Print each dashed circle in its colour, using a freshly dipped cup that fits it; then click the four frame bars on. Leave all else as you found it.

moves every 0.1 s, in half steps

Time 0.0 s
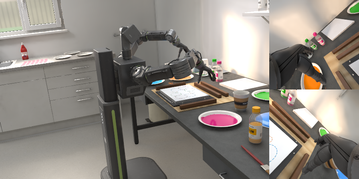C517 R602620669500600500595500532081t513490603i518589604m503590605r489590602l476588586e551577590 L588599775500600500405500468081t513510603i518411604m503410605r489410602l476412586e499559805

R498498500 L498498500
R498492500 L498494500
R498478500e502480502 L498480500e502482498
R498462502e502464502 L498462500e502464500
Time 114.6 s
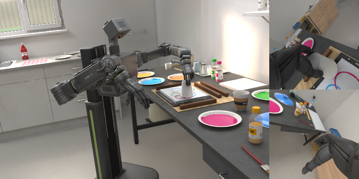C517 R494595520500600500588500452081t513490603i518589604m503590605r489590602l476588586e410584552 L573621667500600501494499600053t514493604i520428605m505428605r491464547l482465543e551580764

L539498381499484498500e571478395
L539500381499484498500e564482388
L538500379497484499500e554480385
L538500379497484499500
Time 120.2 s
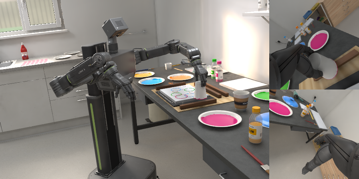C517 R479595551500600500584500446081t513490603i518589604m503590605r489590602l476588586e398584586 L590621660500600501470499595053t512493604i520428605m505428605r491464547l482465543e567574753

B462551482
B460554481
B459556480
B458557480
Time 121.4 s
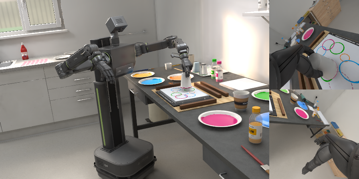C517 R452595634500600500574500433081t513490603i518589604m503590605r489590602l476588586e378584682 L580621723500600500486500599053t512493604i520428605m505428605r491464547l482465543e573574818

B475534488
B479529490
B482523492
B487517494
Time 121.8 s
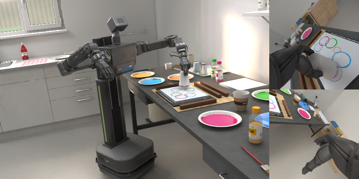C517 R449595649500600500572500431081t513490603i518589604m503590605r489590602l476588586e376584700 L579621734500600500489500599053t512493604i520428605m505428605r491464547l482465543e575574830

B492511496
B497505498
hold
hold
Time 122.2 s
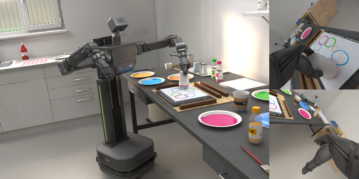C517 R449595651500600500572500430081t513490603i518589604m503590605r489590602l476588586e376584704 L579621735500600501489499599053t512493604i520428605m505428605r491464547l482465543e576574833

hold
hold
hold
hold
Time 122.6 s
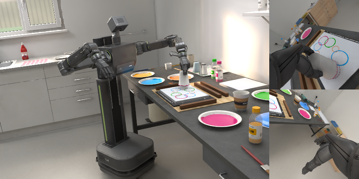C517 R448595651500600500572500430081t513490603i518589604m503590605r489590602l476588586e376584704 L579621735501600500489500599053t512493604i520428605m505428605r491464547l482465543e576574833

hold
hold
hold
L495508503
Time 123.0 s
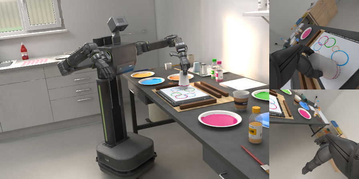C517 R448595651500600500572500430081t513490603i518589604m503590605r489590602l476588586e376584704 L579621735501600501489500599053t512493604i520428605m505428605r491464547l482465543e576574833

L492520504
L492528504
L496526502t503479498
L497522503
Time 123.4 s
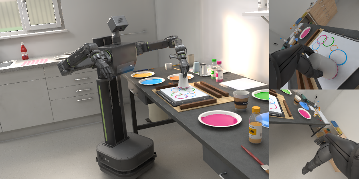C517 R448595651500600500572500430081t513490603i518589604m503590605r489590602l476588586e376584704 L578625735501600501489499599053t513493605i520428605m505428605r491464547l482465543e576576833

L499518502
L499512502
L499508502
L500504503
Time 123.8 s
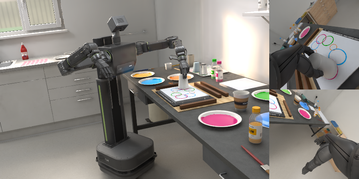C517 R448595651500600500572500430081t513490603i518589604m503590605r489590602l476588586e376584704 L578627735501600500489500599053t514493605i520428605m505428605r491464547l482465543e576577833

Lt500479497m500508499
L500498503
L500492503
L502478504500498500500
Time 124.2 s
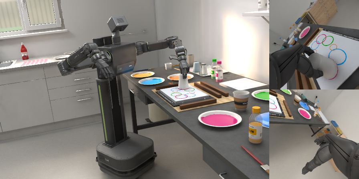C517 R448595651500600500572500430081t513490603i518589604m503590605r489590602l476588586e376584704 L578627735500600501489499599053t513493605i520428605m505428605r491464547l482465543e576577833

L507466511498494499500
L524454528498488499500
L543450549500484500500
L564450570500480500500e498484556
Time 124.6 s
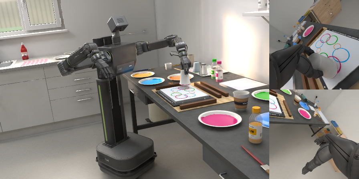C517 R448595651500600500572500430081t513490603i518589604m503590605r489590602l476588586e376584704 L583619740501600500482500598053t513493604i520428605m505428605r491464547l482465543e576575837

L578454584500478500500e495484569
L585458592500474500500
L584460596500472500500
L581458597500470500500
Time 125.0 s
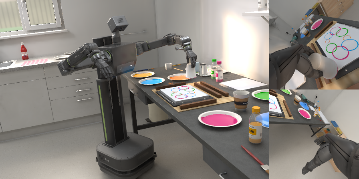C517 R448595651500600500572500430081t513490603i518589604m503590605r489590602l476588586e376585704 L598612756501600500467500594053t513493604i520428605m505428605r491464547l482465543e575573850

L578460600500470500500
L577460601500470500500
L573460603500470500500
L570458603503470500500e482498553
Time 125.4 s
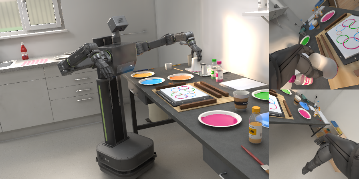C517 R448595651500600500572500430081t513490603i518589604m503590605r489590602l476588586e376584704 L611605773500600499450501587053t513493604i520428605m505428605r491464547l482465543e572574861

L569458605503470500500e483494546
L566458605501470498500
L565460606500470500500
L562458610500470500500
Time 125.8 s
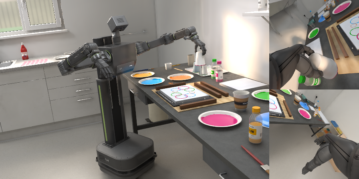C517 R448595651500600500572500430081t513490603i518589604m503590605r489590602l476588586e376584704 L623598792500600500435500576053t513493604i520428605m505428605r491464547l482465543e569574869

L561460611500470500500
L557462613501468498500
L555468614501468498500t500480498
L551478616501468498500
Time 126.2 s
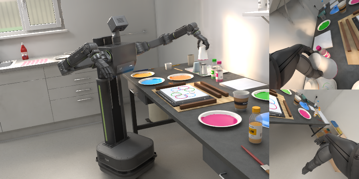C517 R449595651500600500572500430081t513490603i518589604m503590605r489590602l476588586e376584704 L634591812500600500422500562053t513493604i520428605m505428605r491464547l482465543e566575875

L550488621501468498500
L546502622503468500500
L545510624502468501500
L542522621502470501500
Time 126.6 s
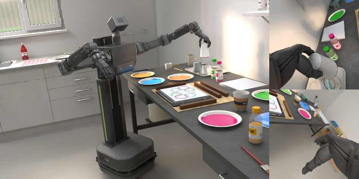C517 R449595651500600500572500430081t513490603i518589604m503590605r489590602l476588586e376584704 L642592833499600500411500546053t512493605i520428605m505428605r491464547l482465543e564577880

L540530620501470498500
L536536622501470498500
L533538622501470498500
L531538622501470498500
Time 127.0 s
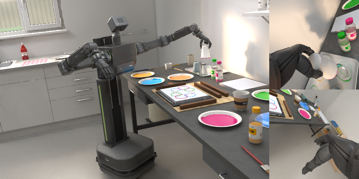C517 R449595651500600500572500430081t513490603i518589604m503590605r489590602l476588586e376584704 L649598854500600500404500529053t512493605i520428605m505428605r491464547l482465543e561580884

L528538622501470498500
L523538621501470498500
L522542620501470498500
L518554606501474498500
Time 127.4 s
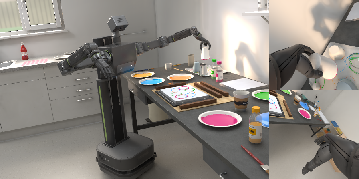C517 R449595651500600500572500430081t513490603i518589604m503590605r489590602l476588586e376584704 L653606876500600500401500511053t512493605i520428605m505428605r491464547l482465543e559582887

L513572587501480498500
L508594559501486498500
L503608537
L500604518501496498500
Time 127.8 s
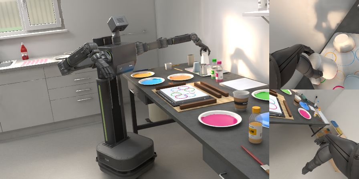C517 R449595651500600500572500430081t513490603i518589604m503590605r489590602l476588586e376584704 L655623886500600500400500504053t512493605i520428605m505428605r491464547l482465543e558584888

L499590507
L499564502
L497540500
L497520500
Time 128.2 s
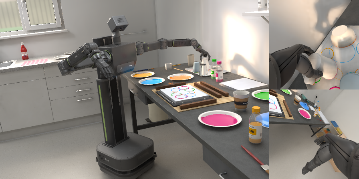C517 R449595651500600500572500430081t513490603i518589604m503590605r489590602l476588586e376584704 L655634886500600501400500503053t512493605i520428605m505428605r491464547l482465543e558586889

Lt502479497
hold
hold
hold
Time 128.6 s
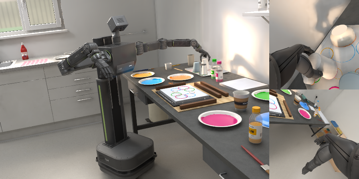C517 R449595651500600500572500430081t513490603i518589604m503590605r489590602l476588586e376584704 L655635886500600501400500503053t512493604i520428605m505428605r491464547l482465543e558586889

Lt501490500i499506500m500504500
Lt499500500i500500501m500500501
L499500502500500503500t500501500i500499500m500499500
L499498502t500501500i500499500m500498500
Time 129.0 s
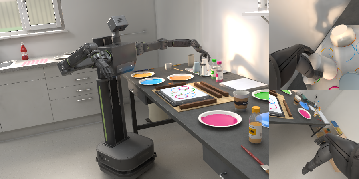C517 R449595651500600500572500430081t513490603i518589604m503590605r489590602l476588586e376584704 L655635886500600501400500503057t512496604i520426605m505426606r491464547l482465543e558586889

L499484502t500501500i500498499m500498499
L497468497500504500500t500502500i500497500m500497500
L491448489498510499500t500508500i500492500m500492500r500502502l500501503
L482438477498516499500t500509500i500492500m500492500r500503503
